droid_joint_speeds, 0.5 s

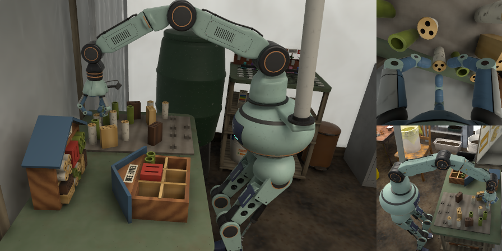R joints 1 56 58 0 58 -81, 645 -12 89, 1 0 -100, 17 99 0, 36, tips 0 -26 132, 23 13 132, -23 13 132. Torso joints 286. Base. Camera 407 1110 581, -11 -90 -43, -99 9 7

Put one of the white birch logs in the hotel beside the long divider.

[0.00, 0.01, 0.00, 0.00, -0.01, 0.00, 0.82, 0.000, 0.012, 0.000, -0.008, -0.004, 0.000, 0.008, -0.004, 0.000, 0.000, 0.000, 0.000, 0.000]
